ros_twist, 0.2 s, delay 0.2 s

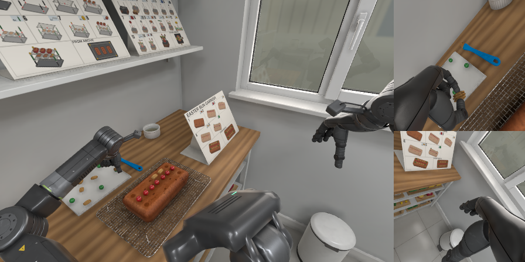R 423 -277 350, 0 0 -100, 100 0 0, 96, tips 15 -12 123, 21 106 124, 4 106 125, -13 107 122, -28 104 102. L 537 434 132, -6 -6 -100, -73 -68 9, 6, tips 17 -32 106, 18 -61 107, 7 -45 62, -10 -42 56, -22 -42 51. Base. Camera -32 73 679, 85 5 -52, 5 -100 0

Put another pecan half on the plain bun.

right_twist: {linear: {x: 0.000, y: 0.000, z: 0.000}, angular: {x: 0.00, y: 0.00, z: 0.00}}
right_gripper: {position: 0.096}
right_thumb: {thumb_x: 0.000, thumb_y: 0.000, thumb_z: 0.000}
right_index: {index_x: 0.000, index_y: 0.000, index_z: 0.000}
right_middle: {middle_x: 0.000, middle_y: 0.000, middle_z: 0.000}
right_ring: {ring_x: 0.000, ring_y: 0.000, ring_z: 0.000}
right_little: {little_x: 0.000, little_y: 0.000, little_z: 0.000}
left_twist: {linear: {x: -0.039, y: -0.210, z: -0.009}, angular: {x: -0.11, y: 0.07, z: 0.64}}
left_gripper: {position: 0.000}
left_thumb: {thumb_x: 0.000, thumb_y: 0.000, thumb_z: 0.000}
left_index: {index_x: 0.000, index_y: 0.000, index_z: 0.000}
left_middle: {middle_x: 0.000, middle_y: 0.000, middle_z: 0.000}
left_ring: {ring_x: 0.000, ring_y: 0.000, ring_z: 0.000}
left_little: {little_x: 0.000, little_y: 0.000, little_z: 0.000}
cmd_vel: {linear: {x: 0.000, y: 0.000}, angular: {z: 0.00}}
